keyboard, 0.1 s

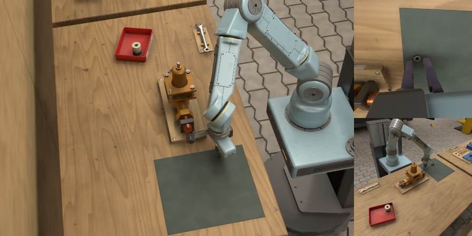R 67 1450 1072, 1 100 1, 42 0 -91, 20. Base. Camera 1480, -4 77 64, 100 5 0

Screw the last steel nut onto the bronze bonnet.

> d1 f5 s1 q1
